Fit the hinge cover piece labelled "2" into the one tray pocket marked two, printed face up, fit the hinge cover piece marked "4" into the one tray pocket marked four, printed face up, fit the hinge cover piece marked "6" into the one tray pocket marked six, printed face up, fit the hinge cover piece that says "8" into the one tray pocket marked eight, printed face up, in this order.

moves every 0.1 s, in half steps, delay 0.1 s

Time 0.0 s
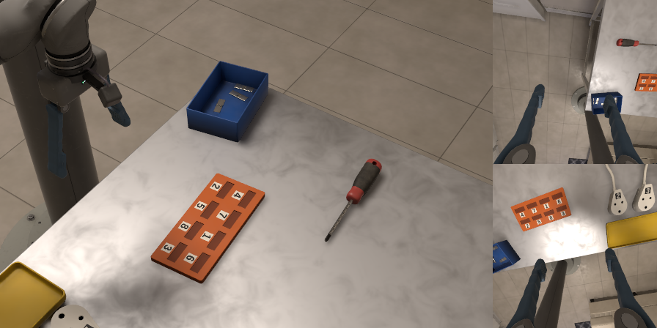C548 R436725461500600500438500421124e356683454 L550706557500600500439500421124e469621556

hold
Re496486499
Re491466496
Re487446495
Re485432494
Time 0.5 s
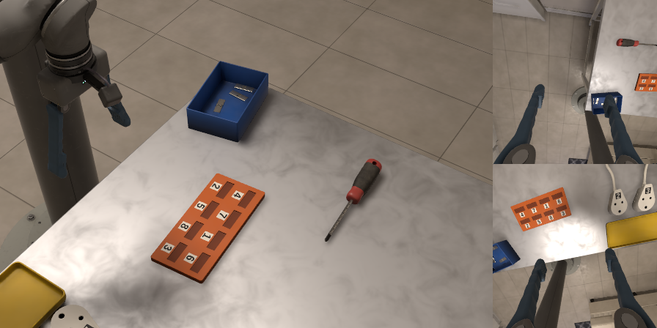C548 R436725461500600500438500421124e355681454 L550706557500600500439500421124e469621556

Re486426497
Re487422499
R500500500500500500460e490422503
R512506520500490500460e506442507 L517500516
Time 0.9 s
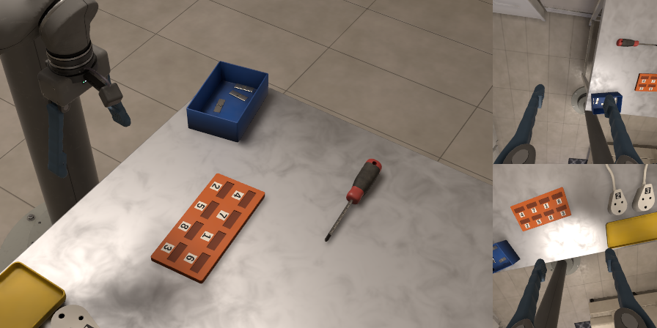C548 R436725461500600500438500421119e353671454 L550706557500600500439500421124e469621556

R529518546500476500460 L540500535
R546528572501464498461 L561500552
R555534589500456500500 L569502560
R558536597500452500500 L554500548
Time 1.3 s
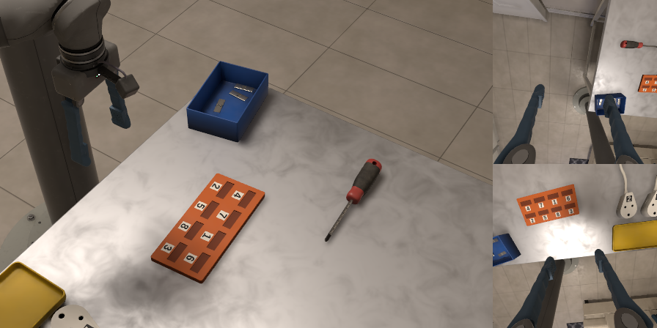C548 R440727468500600500448500414083e357664455 L556706562500600500439500421124e473622558

R559536599500450500500 L534500529
R561538600503450499500
R561538600503450499500
R561538600501450498500
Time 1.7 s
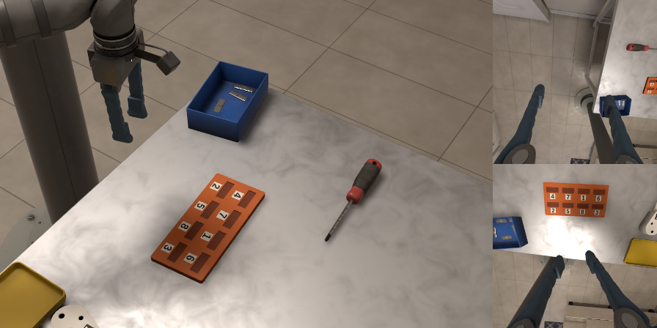C548 R450733482500600500472500404046e368668457 L561706567500600500439500421124e480623562

R561538600500448500500
R561538600500450500500e584544544
R561538600500450500500
R561538600501450498500
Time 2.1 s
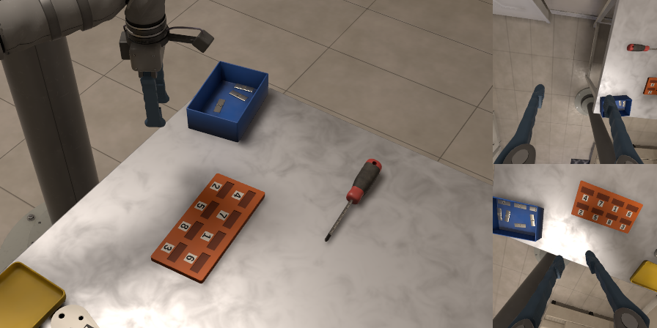C548 R459739497499600500499500400046e382673463 L562706567500600500439500421124e480623562

R561536600501450498500
R561538600501450498500
R561536600501450498500
R561538600501450498500
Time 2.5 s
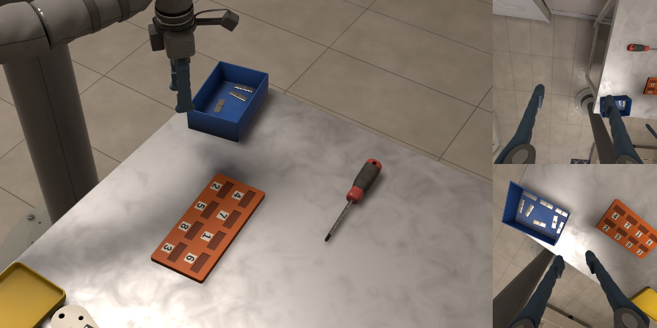C548 R469745512499600500525500403046e394680471 L562706567500600500439500421124e480623562

R561538602501450498500e570546578
R561538602501450498500e568548583
R561538602501450498500e566546589
R561536600499450497500e562542594
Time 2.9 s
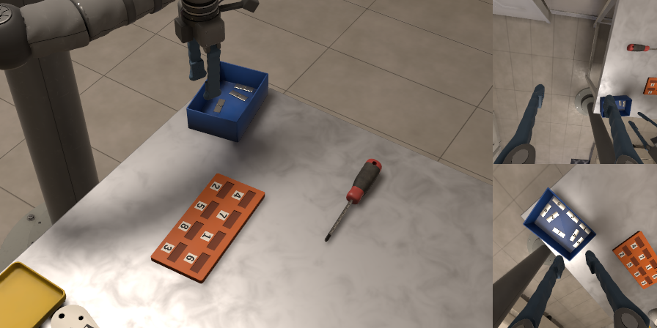C548 R479750528499600500550501413046e406686483 L562706567500600500439500421124e480623562

R559538599499450497500
R557536594499452497500
R553534588501454498500
R542526568501466498500
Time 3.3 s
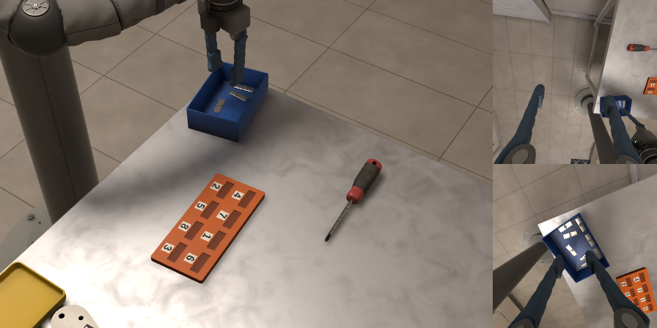C548 R488756542499600500571501429046e416692498 L562706567500600500439500421124e480623562

hold
R512506518499490497500
L500500500
hold
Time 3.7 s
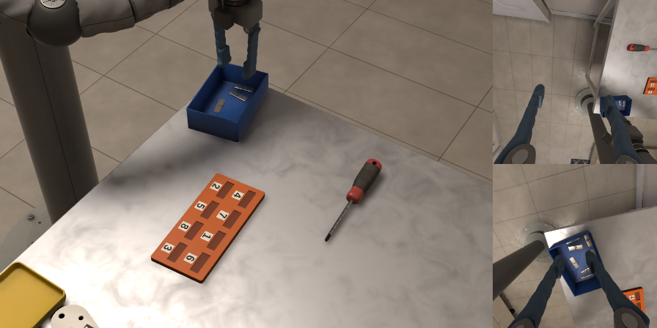C548 R492759549500600500579500439046e420695507 L561706567500600500439500421124e480623562

hold
R503534497500500500490
R504566495
R505588493
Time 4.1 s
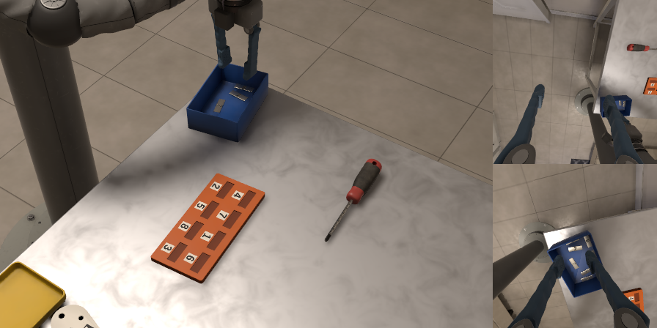C548 R493760549500600500579500439046e420695507 L562706567500600500439500421124e480623562

R505584493
R504560495
hold
hold
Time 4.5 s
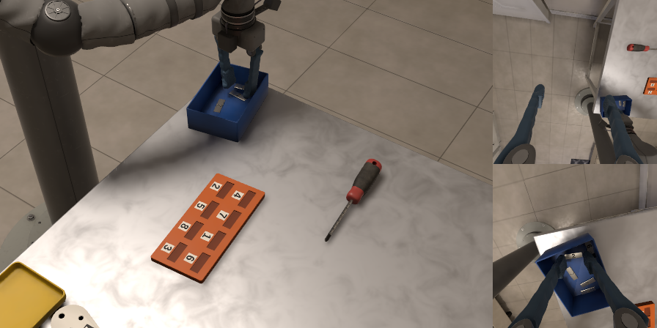C548 R493772548499600500579501439036e419702510 L562706567500600500439500421124e480623562

hold
hold
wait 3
R500508500
R500514500
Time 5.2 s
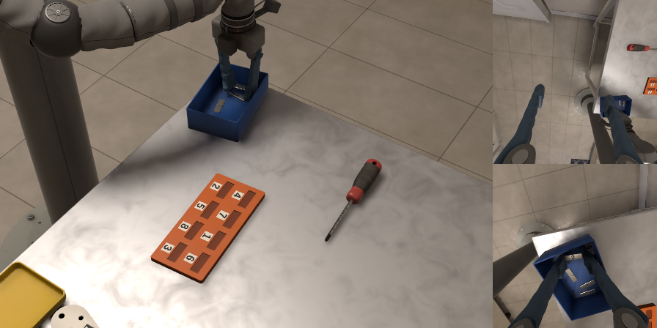C548 R493773548500600500579500439036e419703510 L562706567500600500439500421124e480623562

R498518499
R497516501
R496512500
R495508502
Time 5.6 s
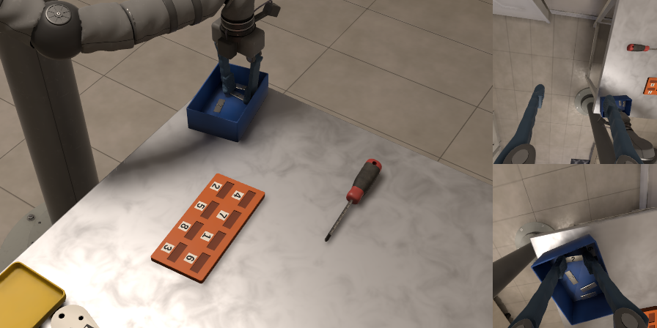C548 R493776548500600500579500439036e419705511 L562706567500600500439500421124e480623562

R495506502
R495506502
hold
R498506499500500500490
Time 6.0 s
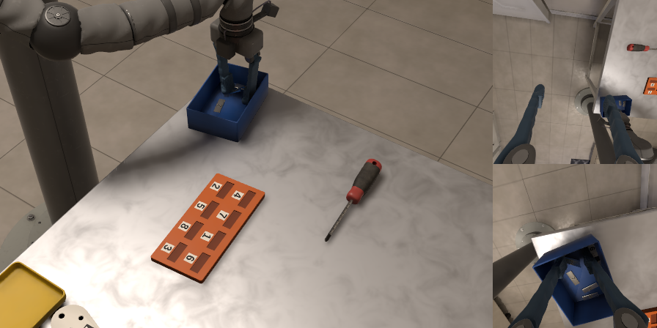C548 R492776549500600500579500439036e419705511 L562706567500600500439500421124e480623562

hold
R498506499
hold
hold
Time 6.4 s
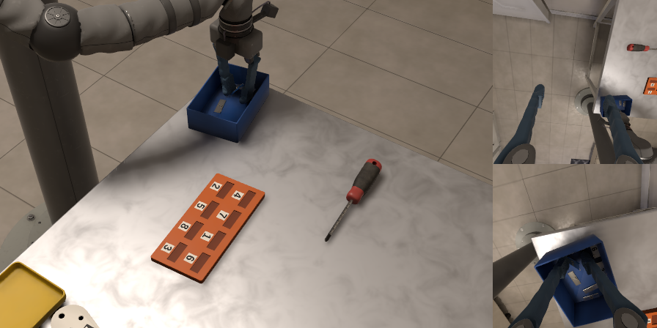C548 R492776549500600500579500439026e418705510 L562706567500600500439500421124e480623562

hold
R500504500500500500500
hold
hold
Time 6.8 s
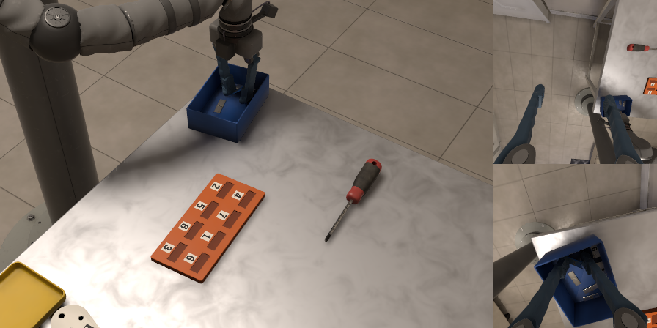C548 R492776549500600500579500439026e418705510 L562706567500600500439500421124e480623562

R497496503502500501497
R494488504503500503490
R490482509509500510500
R487478510512500518487
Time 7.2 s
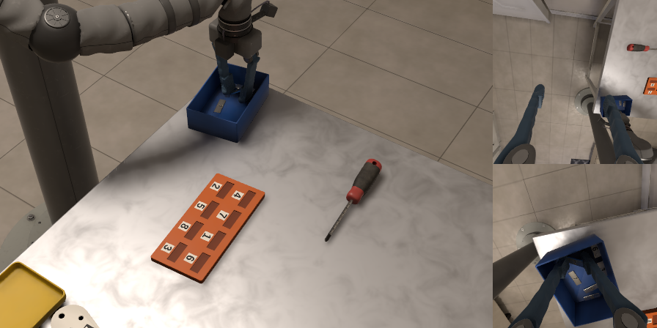C548 R492776549499600501579501439019e418705510 L562706567500600500439500421124e480623562

R487484512514500519500
R487490510511500515500
R491494507507500509500
R494498504504500506487
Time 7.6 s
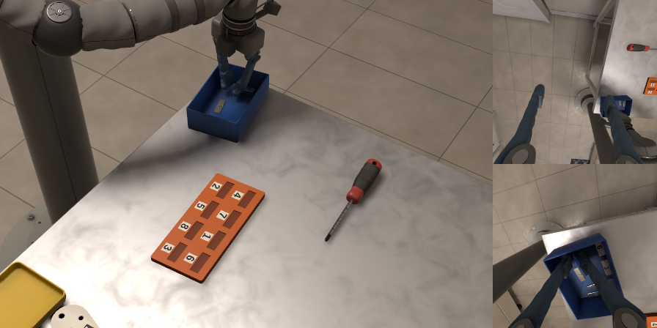C548 R490773551491599507579512439012e419704512 L562706567500600500439500421124e480623562

hold
R500502500
hold
hold
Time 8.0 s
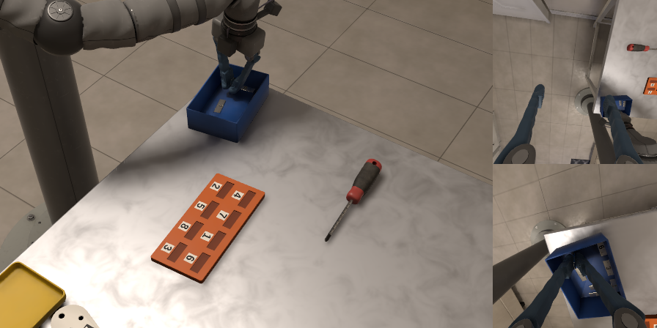C548 R489773551489599509578514439001e420704512 L562706567500600500439500421124e480623562

hold
R500464496
R498428488498504499500
R500404463500522496500
R498404435499544493500
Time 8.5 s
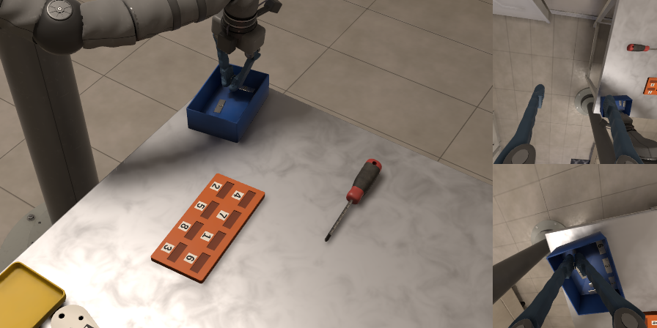C548 R489767550490599508578513439001e420700509 L562706567500600500439500421124e480623562

R497430400499564491500
R497458378502576490500
R497482363504582491500
R498496355506584490500
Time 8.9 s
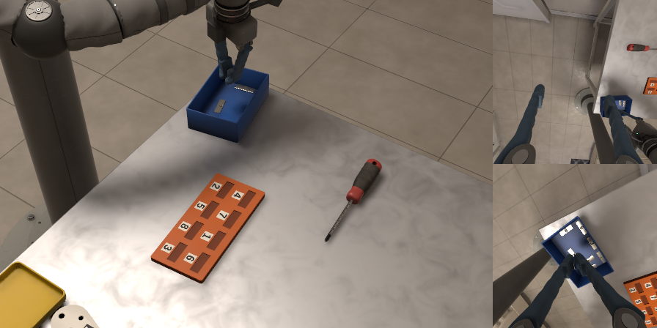C548 R489757538497599510559510420001e415695497 L562706567500600500439500421124e480623562

R498504353508584490500
R498506353511584489500
R498510353513584490500
R498514353514584491500
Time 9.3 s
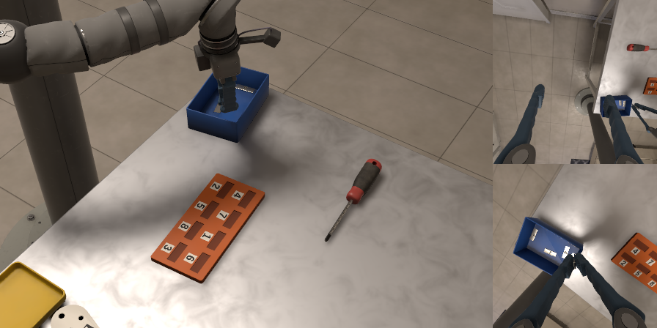C548 R488757514508599513514512402001e401695480 L562706567500600500439500421124e480623562

R498526359514582491500
R498540370516578491500
R498554398516566491500
R498560424514554493500
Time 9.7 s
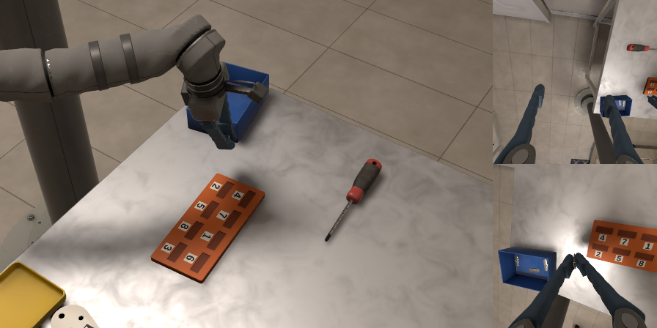C548 R488760495518597515477519405001e393698474 L562706567500600500439500421124e480623562

R498550456509534495500
hold
R499512491501508498500
hold
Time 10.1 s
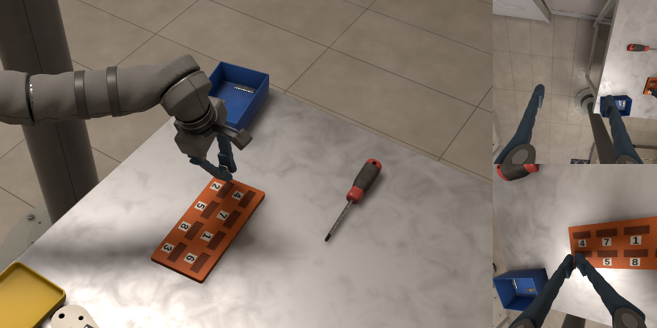C548 R487768485525596516456526414001e388703472 L562706567500600500439500421124e480623562

hold
R500502500
hold
R499510502
R501518503499500502500
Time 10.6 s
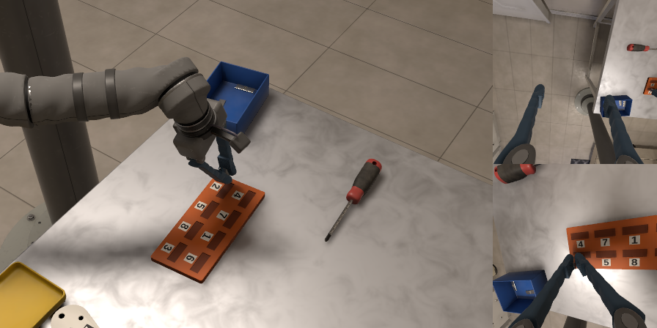C548 R487769485525596516455526414001e387703472 L562706567500600500439500421124e480623562

R500522504
R500518504
R500510504500500500500
R499506504501500503500
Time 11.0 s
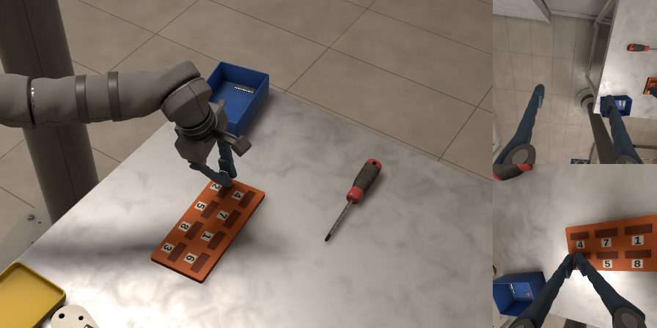C548 R487771485524596516455525414001e388704473 L562706567500600500439500421124e480623562

R501504503507500514500
R504502501514500525500
R504500501514500525500
R504500501509500516510
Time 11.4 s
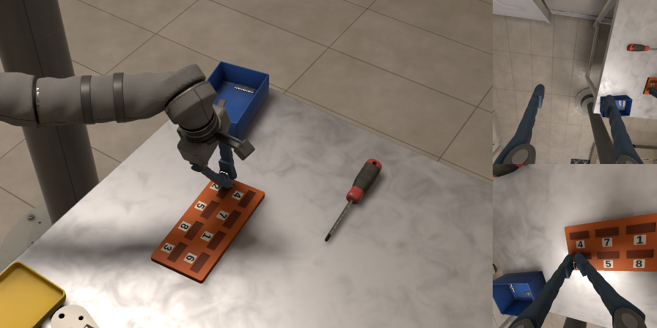C548 R487772486519596519454526415001e391704475 L561706567500600500439500421124e480623562

R502500501503500508507
hold
hold
R500500500
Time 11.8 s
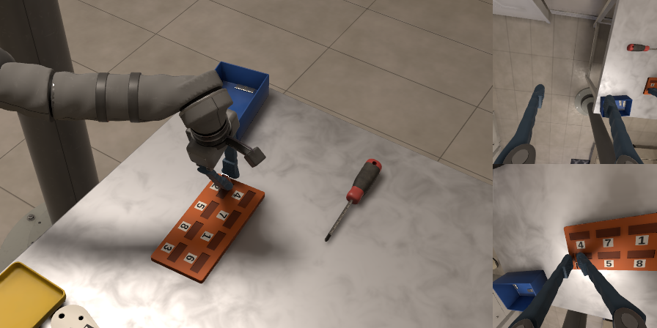C548 R488772486512597523452526416015e397702479 L562706567500600500439500421124e480623562

R496502494498500499504
R493504486500500500512
R488506480
R487504478
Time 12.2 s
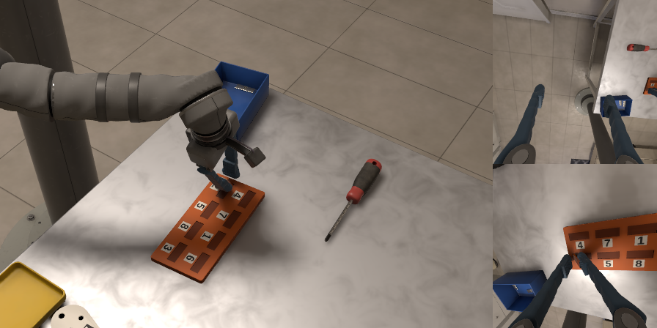C548 R487772485512597522452525416016e396702478 L562706567500600500439500421124e480623562

R487504478
R487500478
R490494481
R493482486498500499521
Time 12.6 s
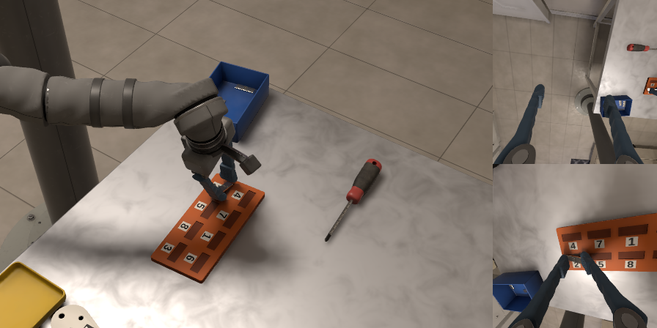C548 R485773482512597523452526416025e395702477 L562706567500600500439500421124e480623562

R500464496
R504452501
R505458504500500500500
hold
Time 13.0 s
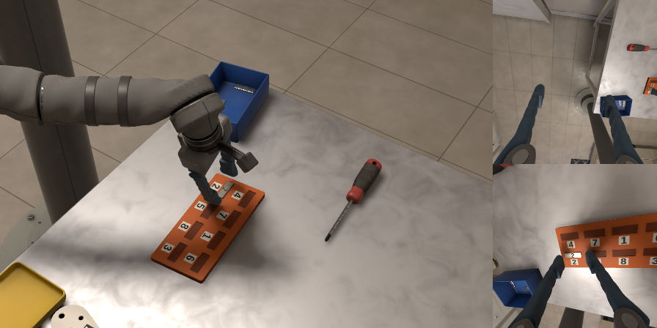C548 R485769481513597522452525416046e394700475 L562706567500600500439500421124e480623562

hold
hold
R500498500
hold
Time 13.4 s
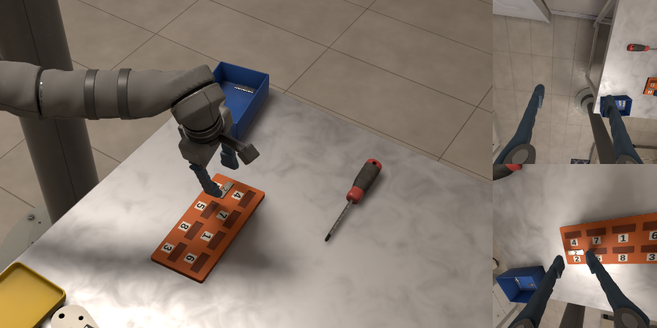C548 R485766481513597522452526416046e394699475 L562706567500600500439500421124e480623562

R501502503
R512512520
R519522538
R526528549
R526528549
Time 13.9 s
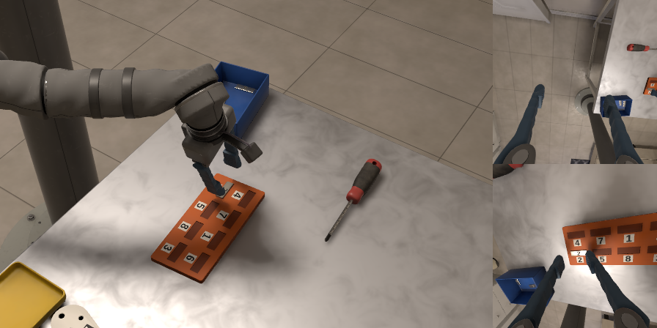C548 R487767484512597522452526416046e395699476 L562706567500600500439500421124e480623562

R518524535
R509522521
R503516508
R501512503
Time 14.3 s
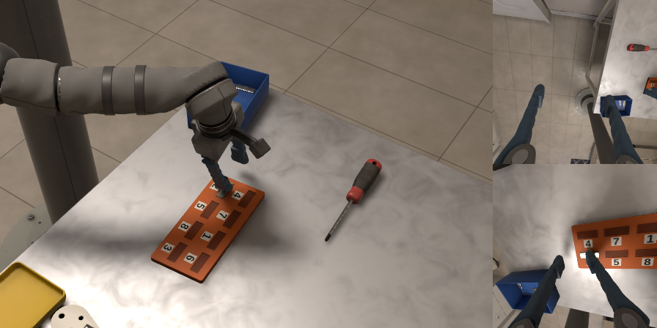C548 R490771489512597522452525416046e398701480 L562706567500600500439500421124e480623562

R503508499
hold
R501502496
R501500496
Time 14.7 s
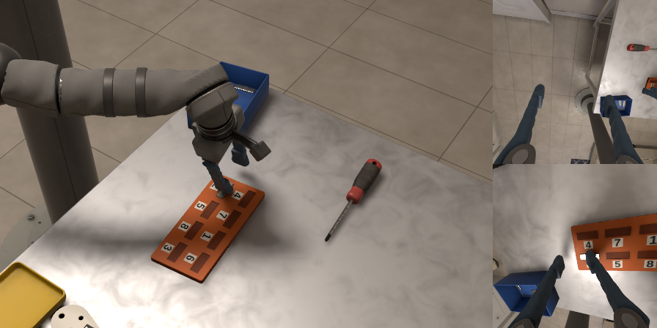C548 R490772489513597522452526416046e399702480 L562706567500600500439500421124e480623562

R501500496
hold
R501494498
R500486496
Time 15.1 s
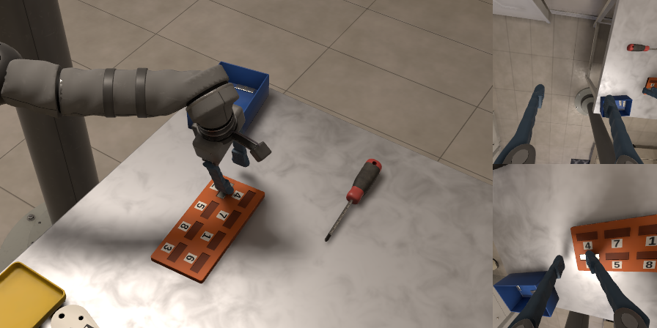C548 R490772489513597522452526416046e399702481 L562706567500600500439500421124e480623562

R491476484
R480470468
R474468457
R471470454
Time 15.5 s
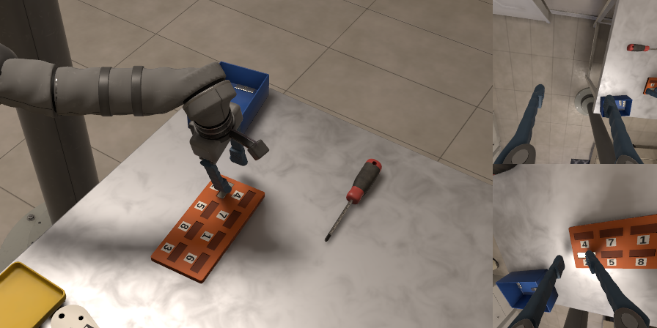C548 R489769486513597522452525416046e398701479 L562706567500600500439500421124e480623562

R479478466
hold
hold
hold
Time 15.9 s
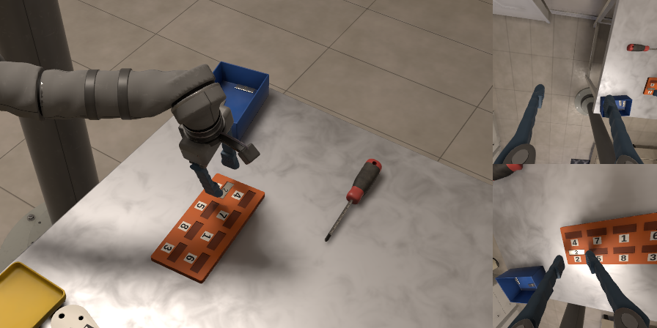C548 R485766481513597522452526416046e394699475 L562706567500600500439500421124e480623562

hold
R499478519500522506500
R498460542497544514500 Le500494504
R499456573494566519500
R498468596494576521500
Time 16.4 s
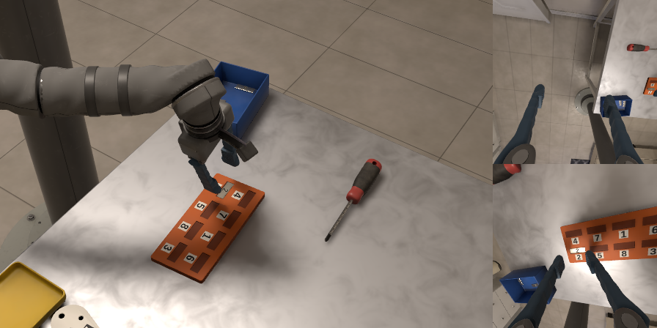C548 R485763483512597521445524420046e394697475 L562706567500600500439500421124e480623562

R497484611494582521500
R496494619494584521500
R497500621492586520500
R497504621493586519500
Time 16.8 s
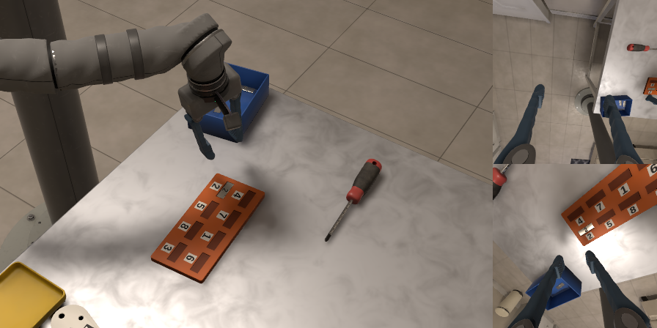C548 R485759501508599512412513454046e399690477 L562706567500600500439500421124e480622563

R497506621491586516500
R495506621490584513500
R497504611488578513500
R497504598490570509500
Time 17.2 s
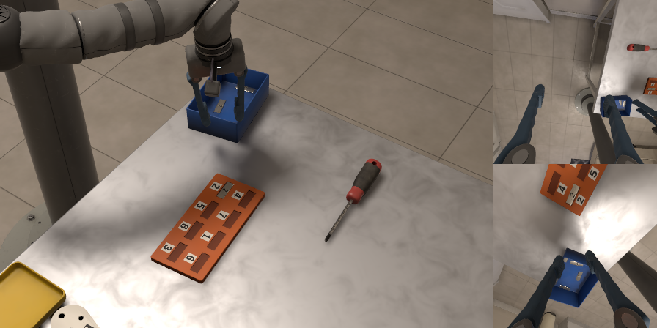C548 R485760517504600505400504491046e406685482 L562706567500600500439500421124e480622563

R499502568493550506500
R498502538
hold
hold
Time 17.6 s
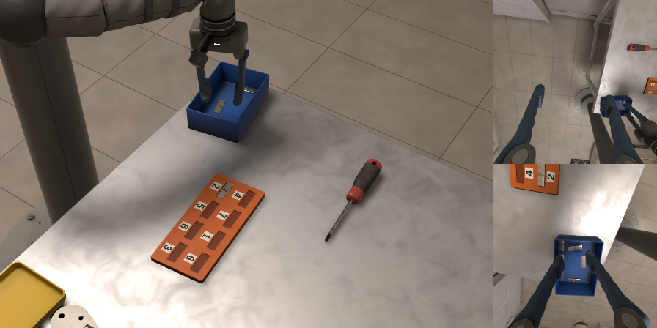C548 R485760529500600500402500522046e413680490 L562706567500600500439500421124e480622563

hold
hold
R502530501500502500490
R504556500
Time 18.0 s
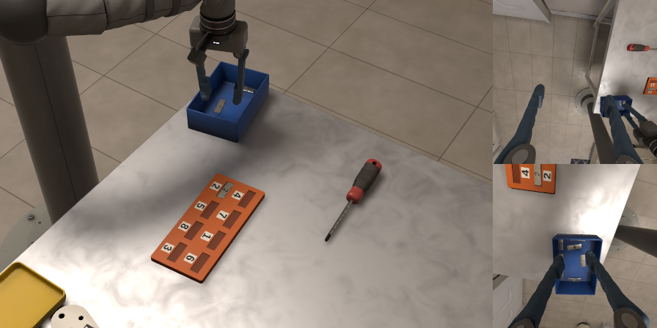C548 R485761530500600500403500523046e413680490 L562706567500600500439500421124e480622563

R505574498500504500500
R505572498500504500500
R503552499
R502528501
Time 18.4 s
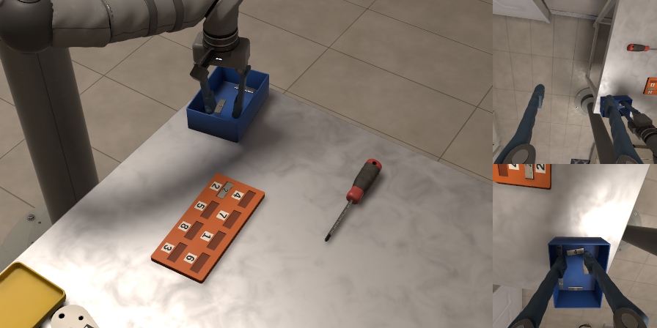C548 R486772530500600500403500525036e414687492 L562706567500600500439500421124e480622563

hold
hold
hold
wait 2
R500508500
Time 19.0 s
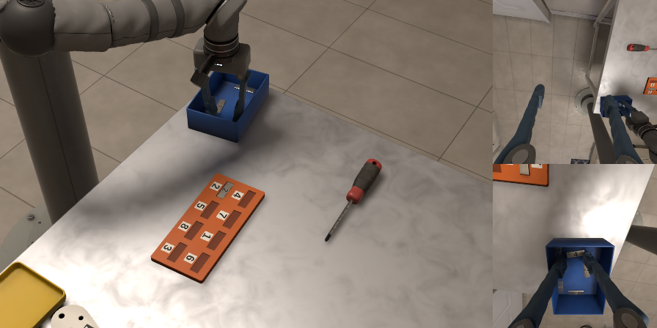C548 R486773530500600500403500526036e414688493 L562706567500600500439500421124e480622563

R501514498
R500518500
R500518500
R497512501
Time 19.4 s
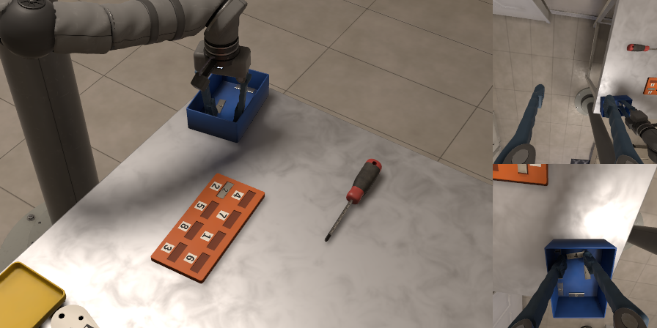C548 R486775530500600500403500526036e414689493 L562706567500600500439500421124e480622563

R495508502
R493506501
R493506501
hold
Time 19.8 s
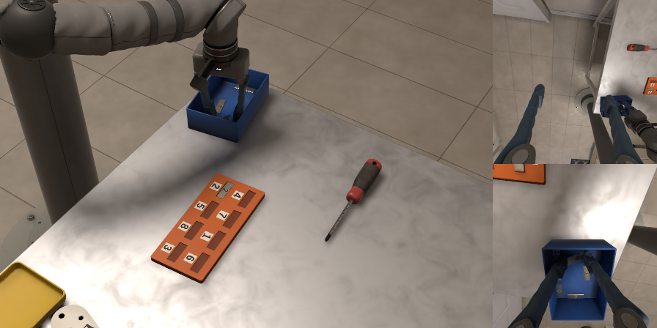C548 R485776530500600500403500526036e413690493 L562706567500600500439500421124e480622563

R497506501500500500490
R498506499
hold
hold
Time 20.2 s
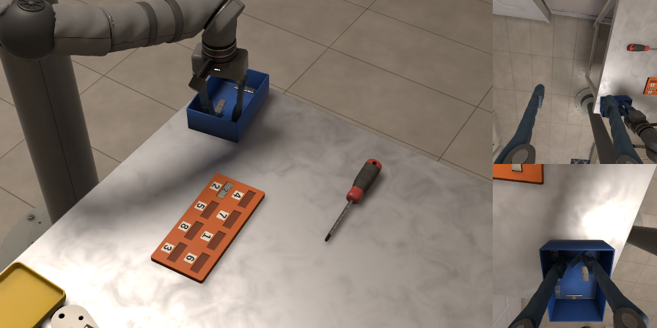C548 R485776530500600500403500526036e413690493 L562706567500600500439500421124e480622563

hold
R500504500
hold
hold
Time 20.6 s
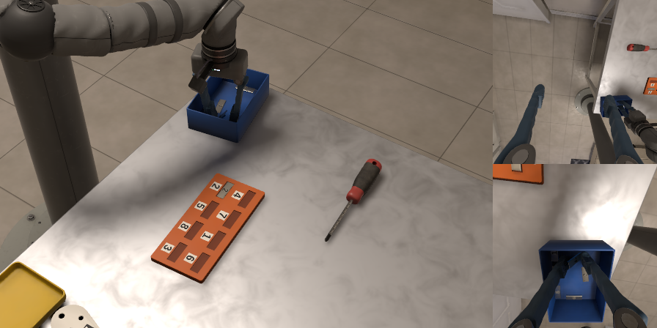C548 R485776530500600500403500525026e413690493 L562706567500600500439500421124e480622563

hold
hold
R497496501499502502497
R493488501500502504490
R488482504504500512500
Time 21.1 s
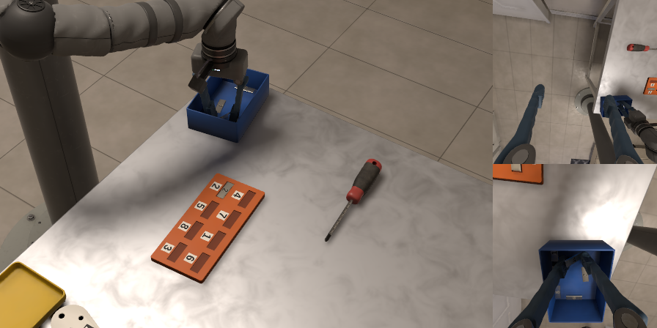C548 R484776530500600500403500526026e413690493 L562706567500600500439500421124e480622563

R483478504505500519486
R483484504506500522500
R485490505505500519500
R490494503
